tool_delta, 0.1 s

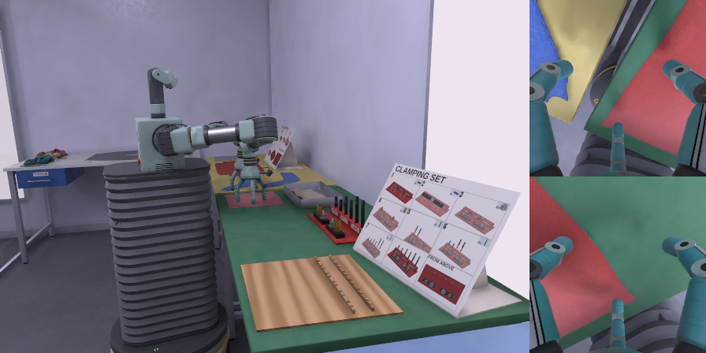R -69 446 1659, 2 99 -12, -79 -6 -61, 115, tips 0 -66 147, 56 33 147, -57 33 147. L -120 444 1932, -2 99 12, 93 6 -36, 116, tips 0 66 147, 57 -33 147, -57 -33 146. Base. Camera 486, -1 20 98, 100 3 0

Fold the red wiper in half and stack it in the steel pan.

R500500502t500500500i500500500m500500500 L500500502500500500501t500499500i500500501m500500500 B500500500
